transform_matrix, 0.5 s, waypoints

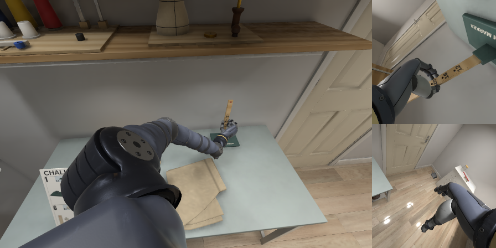R 493 -362 1432, 0 0 -100, 100 0 0, 96, tips 15 -12 123, 21 106 124, 4 106 125, -13 107 122, -28 104 102. L 644 493 925, 48 88 0, -88 48 -3, 18, tips 14 -30 124, 24 -63 126, 6 -63 125, -10 -44 56, -22 -42 51. Base. Head 57 45. Camera 94 69 1560, 38 60 -70, 84 -54 0
right matrix: 0.000 1.000 0.000 0.493 1.000 0.000 0.000 -0.362 0.000 0.000 -1.000 1.432; gripper: 0.096; thumb: 0.015 -0.012 0.123; index: 0.021 0.106 0.124; middle: 0.004 0.106 0.125; ring: -0.013 0.107 0.122; little: -0.028 0.104 0.102
left matrix: 0.025 -0.876 0.482 0.644 -0.017 0.481 0.876 0.493 -1.000 -0.030 -0.003 0.925; gripper: 0.018; thumb: 0.014 -0.030 0.124; index: 0.024 -0.063 0.126; middle: 0.006 -0.063 0.125; ring: -0.010 -0.044 0.056; little: -0.022 -0.042 0.051
base: 0.000 0.000 0.000
head: 1.000 0.781

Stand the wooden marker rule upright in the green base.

left matrix: 0.025 -0.876 0.482 0.644 -0.017 0.482 0.876 0.493 -1.000 -0.030 -0.003 0.902; gripper: 0.003; thumb: 0.019 -0.062 0.110; index: 0.021 -0.046 0.118; middle: 0.005 -0.046 0.117; ring: -0.010 -0.043 0.056
head: 0.998 0.781
